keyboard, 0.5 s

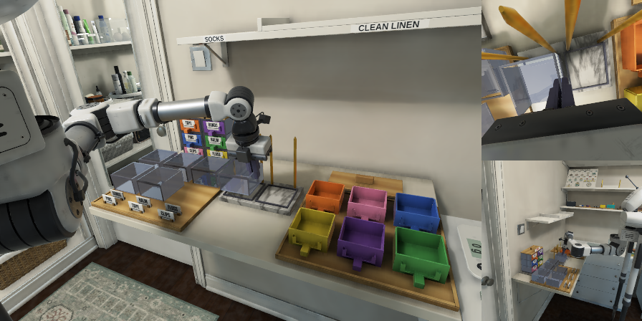R 11 372 711, 12 97 23, 90 0 -44, 3. Base. Camera 456, -3 42 91, 100 8 0

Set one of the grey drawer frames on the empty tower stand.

> d5 f15 w3 x3
